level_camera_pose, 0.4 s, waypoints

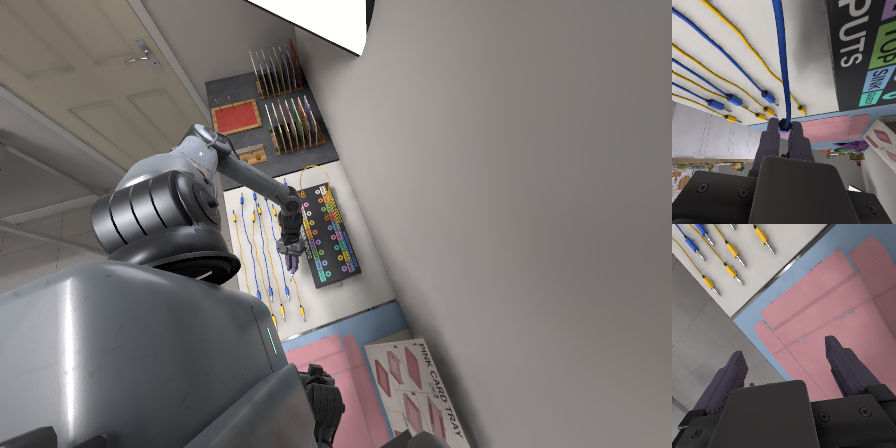R -85 767 -159, -27 96 5, 95 28 -17, 94. L -172 896 177, -3 72 -69, 96 -17 -21, 15. Head 64 68. Camera 994, 0 93 37, 100 0 0
R479692210473596505595528483094 L457724294497572431596483479015 E500500

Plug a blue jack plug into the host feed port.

R479692210473596506594528483094 L456719301486585449576476440000 E498500
